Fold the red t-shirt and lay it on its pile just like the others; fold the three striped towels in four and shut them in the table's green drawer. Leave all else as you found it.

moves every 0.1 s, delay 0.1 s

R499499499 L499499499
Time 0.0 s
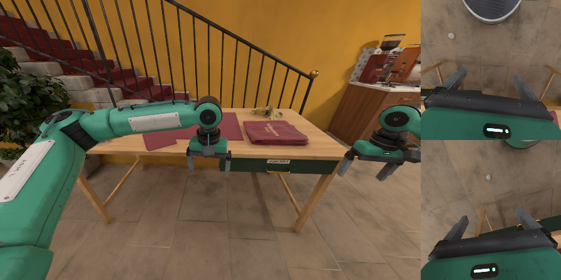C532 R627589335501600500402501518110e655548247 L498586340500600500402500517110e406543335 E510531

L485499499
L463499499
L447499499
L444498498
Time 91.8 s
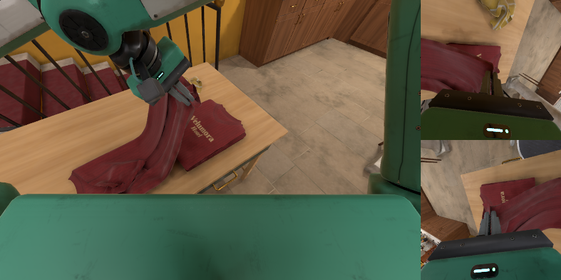C558 R486561318542586528428550452004e553490312 L456562363542587528572450549005e359539298 E500557

hold
hold
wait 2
R512504506500500501500 L512504506500500501500
R523509514499500502500 L523508514499500502500
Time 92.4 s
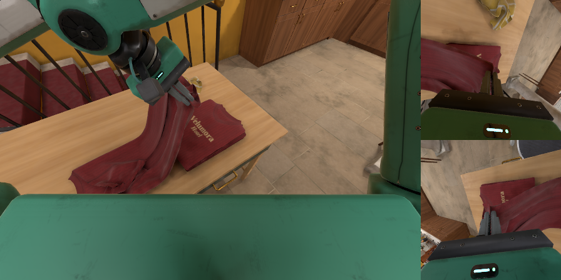C558 R486561319542587528428550452004e553490313 L456562363542587528572450549005e359539298 E500557

R530511519498500502500 L529511519499500502500
R528512518499500502500 L528512518499500502500
R521515513499500502500 L521515513499500502500
R516519508498500503500 L516518509498500503500e517502516
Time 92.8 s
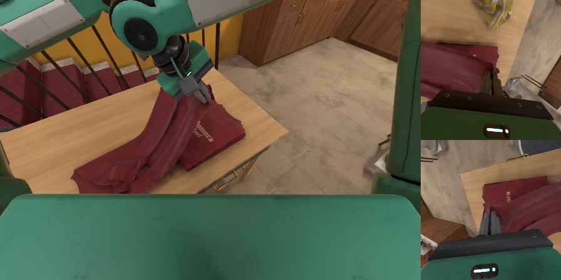C558 R498568327538589526426546450004e566495316 L468569372538589525574454550005e370540310 E500557

R515521508498500504500 L514520508498500503500e519501516
R517522509498500504500 L516521509498500504500
R517522510498500504500 L516522510498500504500
R516522509498500503500e519515506 L516522510498500504500
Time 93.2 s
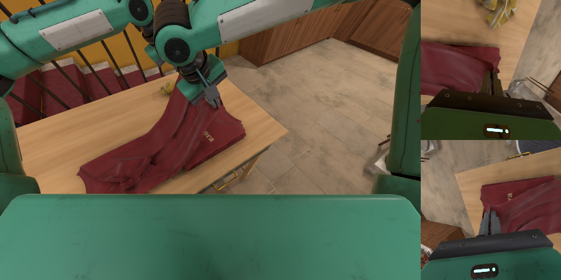C558 R504577331533591523424540449004e574500319 L474577376534592522576460551005e376540315 E500557

R516522509497500503500e519515505 L515522509498500504500
R515521509497500504500e521516505 L515521508498500503500
R516522508498500504500 L516521509498500503500
R516522509498500504500 L515522509498500504500
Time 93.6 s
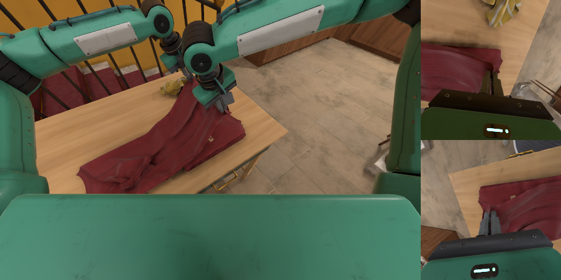C558 R511588336528594519422533447004e585509322 L481589381528594518578467553005e386543323 E500557

R514523508497500504500 L514522508498500505500
R512524506497500505500 L512523507497500505500
R511525506498500505500 L511524506497500504500
R511525506497500505500 L510524506498500504500e523507511
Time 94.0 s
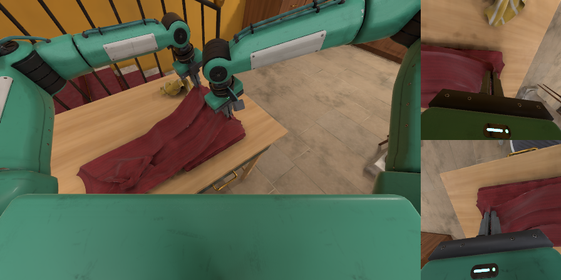C558 R516599339521597515420526446004e593517323 L486600384521597514580475554005e395547327 E500557

R511524506497500505500 L510524506498500505500e525506511
R511524506497500505500 L510524507497500505500e525508510
R511525506497500505500 L511524506497500505500
R511525506497500505500e514518499 L510524506497500505500
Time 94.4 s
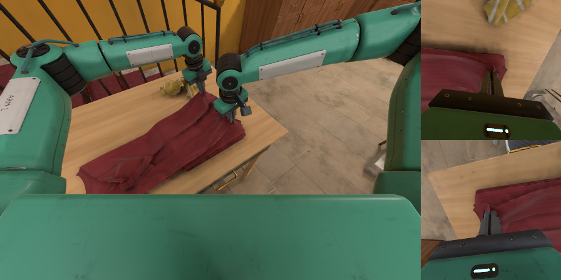C558 R520608342515598510419518445004e599524323 L490609387515598510582482555005e403549331 E500557

R509524504497500505500 L508524504497500505500
R506523503497500505500 L506523503497500505500
R505523503497500505500 L505523503497500505500
R505523503497500505500 L505523503497499505500
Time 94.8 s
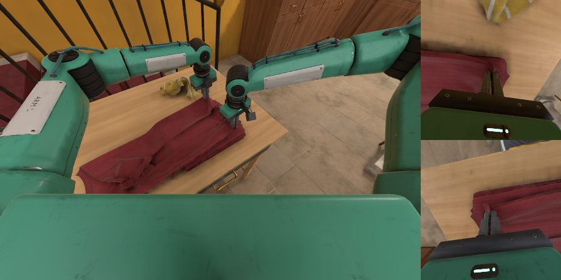C558 R524619344507600505418509444004e605532323 L494620390508600505583491555005e412553333 E500557

R506523502497500505500 L505522502497500505500
R505522502497500505500 L505521502497500505500
R503513501 L503513501
hold
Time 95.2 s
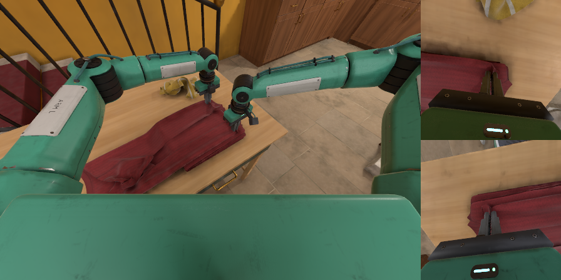C558 R526628346500600501417500444003e610541322 L495629392500600500583500556005e422559336 E500557

hold
L500506499
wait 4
R501502499 L501501498
R503498498500500500512 L502498498499500500511e504497501
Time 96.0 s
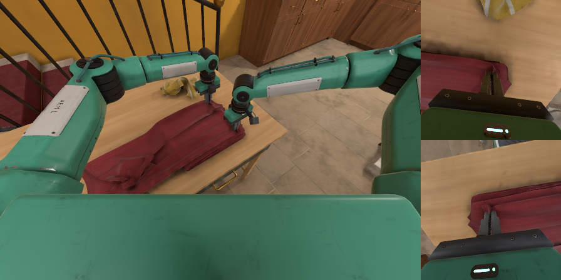C558 R526628347500600500417500444003e610541323 L496629392500600500583500556005e422559336 E500557

R505498499 L504498499
R506499500500500500514e501498499 L506497500500501500513
R506499501 L506498501
R506499502500500500512 L505499502500500500512
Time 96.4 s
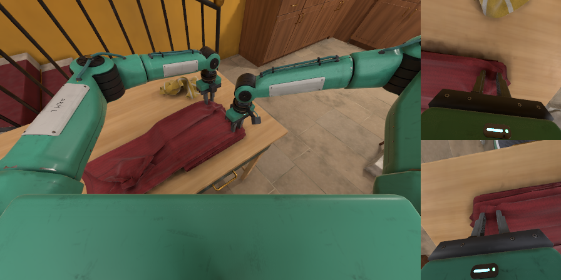C558 R528628346500600500417500444028e611540321 L497628391500600500583500556028e424557335 E500557

R505499503 L505499503
R505499503 L506498503
hold
R501498500 L500498499
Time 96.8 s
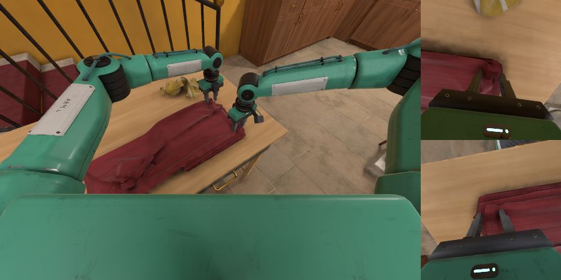C558 R530628347500600500417500444040e613540319 L500628393500600499583501556040e428558336 E500557

R500491500 L500492500
R500482500 L501483500
R500471499 L501471499
R500462499e501481495 L499463499
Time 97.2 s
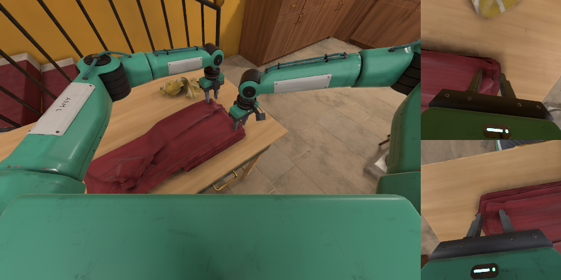C558 R531624348500600500417500444040e614538319 L500625393500600499583500556040e428556336 E500557

R499457499e501478494 L499457499
R498458499e501481494 L499458499
R499474499 L499474499
R500491499 L499491499
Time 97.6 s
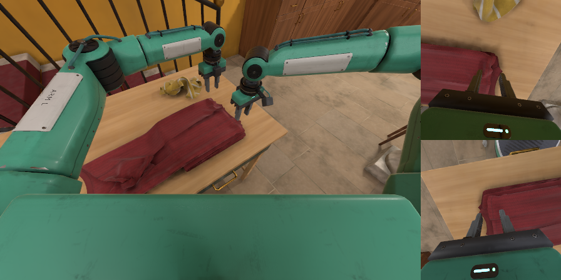C558 R531605348500600501417500444040e616528315 L500606393500600500583500556040e427547336 E500557

hold
hold
hold
hold
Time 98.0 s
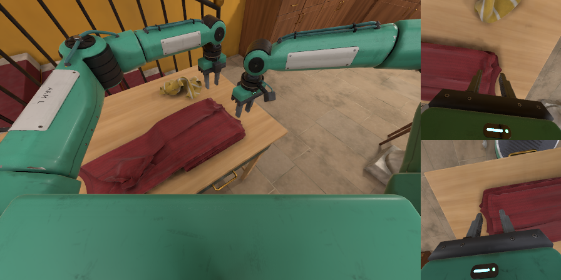C558 R531605348500600500417500444040e616528315 L500605393500600499583500556040e427547335 E500557

R498499499 L498500498
R498499499 L498500498
hold
hold
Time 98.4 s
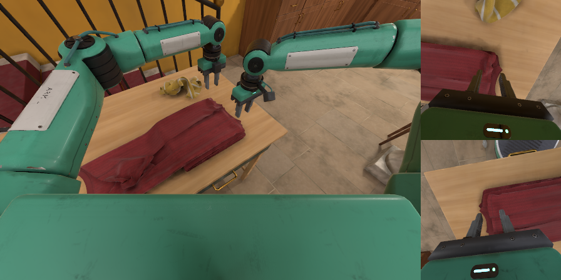C558 R531605348500600500417500444040e615528315 L500605393500600499583500556040e426547336 E500557

hold
B499502500
B495507500
B489515501
B483524502
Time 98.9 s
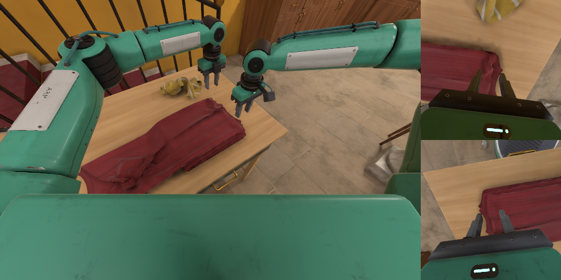C559 R530605347500600500417500444040e615528315 L500606393500600499583501556040e426547335 E500557

B478532502
B474538502
B470544502
B467549502
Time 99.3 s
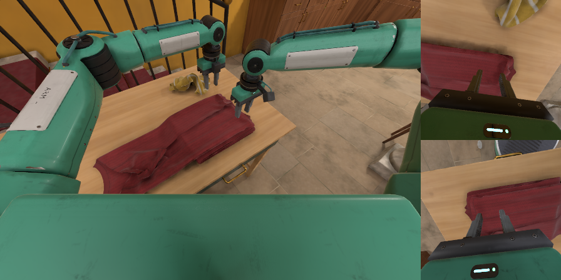C558 R530604347500600500417500444040e615528315 L499605393500600499583500556040e426547335 E500557

B464552503
B462554503
B461556503
B462555503
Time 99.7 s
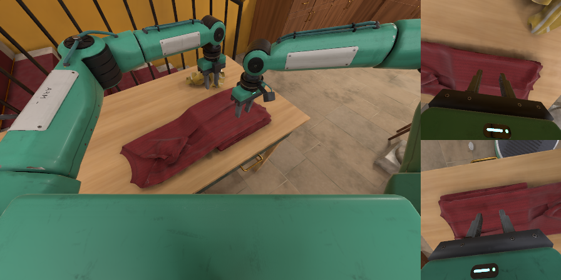C558 R530605347500600500417500444040e615528315 L500605393500600499583500556040e426547335 E500557

B463553503
R500500500 B465551503
B468547503
B471542503
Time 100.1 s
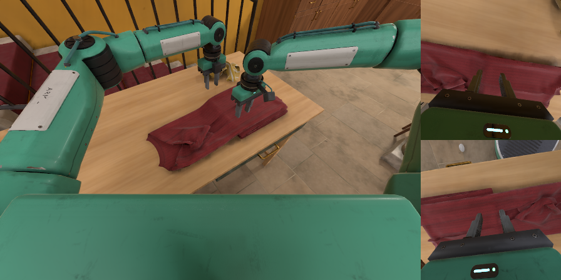C558 R531604348500600500417500444040e616528316 L500605393500600499583500556040e427547336 E500557

B475536502
B480528501
B486521501
B491513501
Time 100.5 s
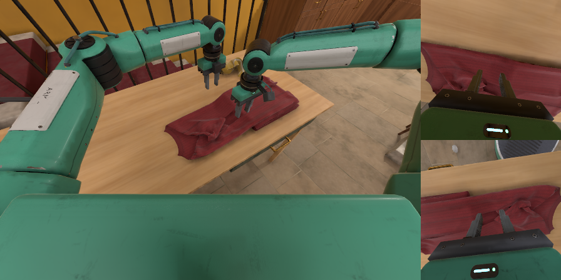C558 R531604348500600500417501444040e616528316 L500605393500600500583500556040e428547336 E500557

hold
hold
hold
hold
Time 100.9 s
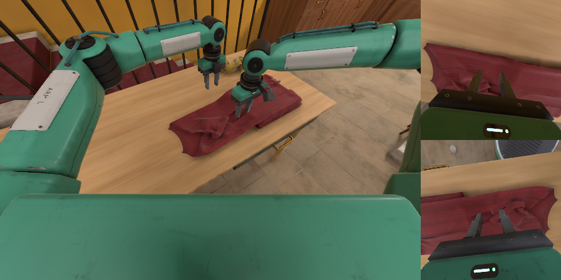C558 R531605348500600500417500444040e615528316 L500605393500600499583500556040e427547336 E500557

hold
hold
hold
hold
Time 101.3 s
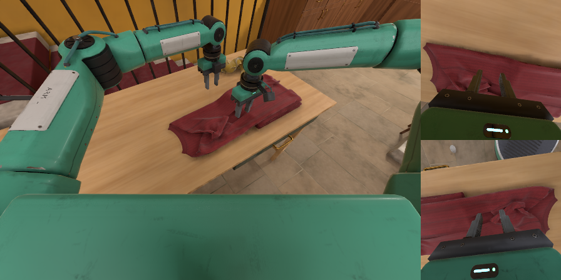C558 R530604348500600500417500444040e615528316 L500605393500600499583500556040e427547336 E500557

R492503495502507500500 L492503494499493498500
R483507490504515500500 L484506489499486497500
R479508489504517500500 L480508487498483496500
R479507489504517500500 L481507487498483496500
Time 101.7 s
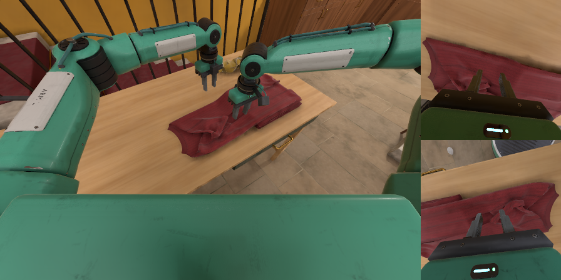C558 R527606346500600503412501453040e612528317 L497607391502600499577499564040e421548335 E500557

R481508490505517500500 L482508488498484496500
R482508489505517500500e480497510 L482508488498484496500
R482508489504517500500e479497510 L482508488498484496500
R481507489504517500500e478498510 L482507488498484496500
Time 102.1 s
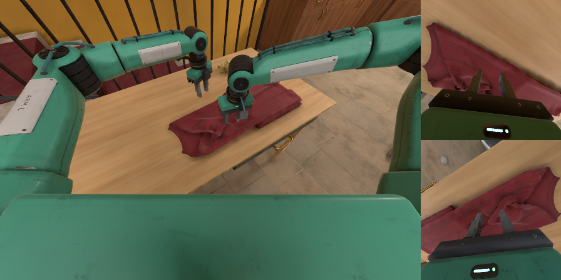C558 R519610342502600510403504478040e605527321 L489611386509600497558497582040e408552332 E500557

R481508489504517500500 L482508488498483496500e477505493
R482508489505517500497 L483508488498483496497
R482508489505518500500 L483507489498484496500
R482507489504518501500 L482508489498484497500
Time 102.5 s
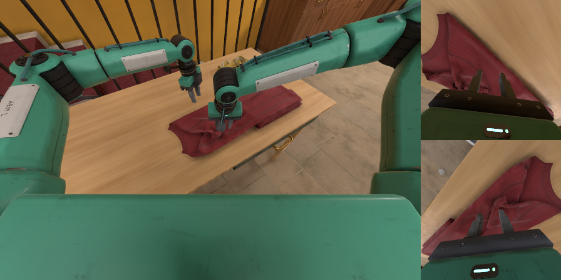C558 R511614337505599515400504504037e595526325 L481614381516599498535496594037e397553328 E500557

R482507489504517501500 L482508489498484497500
R482508489505517500500 L483508488498483496500
R482508489505517500500 L483507488498483496500
R483508489504517500500e470503506 L483507489498484496500e480504486
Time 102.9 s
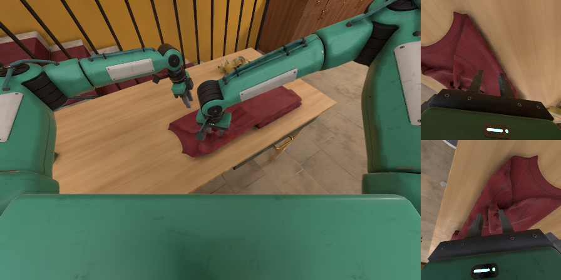C558 R503618333509598520405502531037e583527329 L473619377522598500510498599037e386557323 E500557

R483508489504517500500 L483507489498484496500
R483508489505517500500 L483508489498484496500
R483508488505517501500 L483508489498484496500
R483507488504517501500 L483507489498484497500
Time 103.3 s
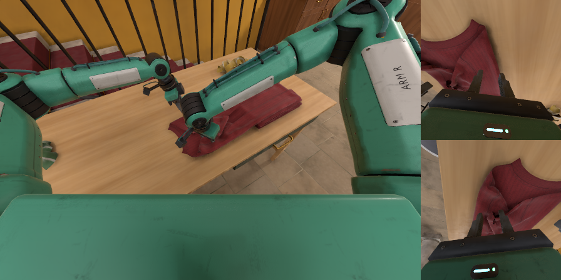C558 R494622328515596524418499557037e566529333 L465623372528596504482501598037e374559314 E500557

R483507489504517500500 L483507489498483497500
R483508488505517500497 L483508489498483496500
R483508488505517500500 L483508489498484496500
R485507489504516500500e472507499 L484506490498485497500
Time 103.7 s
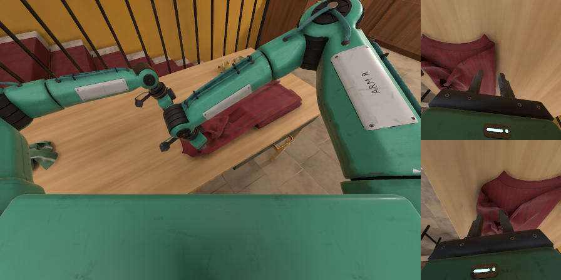C558 R487625324521594525433495574037e556532333 L458626368532594508460505592037e367561308 E500557

R491504493502510501500 L491504494499491498500
R498501497501503501497 L498501498500497499500
L502499499
hold
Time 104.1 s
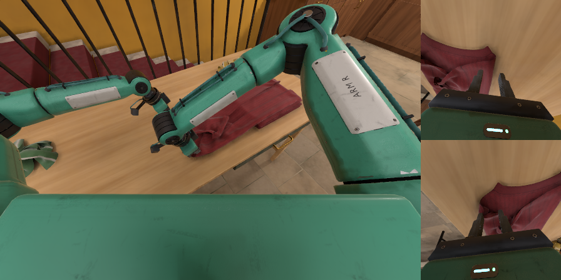C558 R483628321524594525446492583034e549534333 L453628366534593511448508585037e363563303 E500557

hold
hold
hold
hold
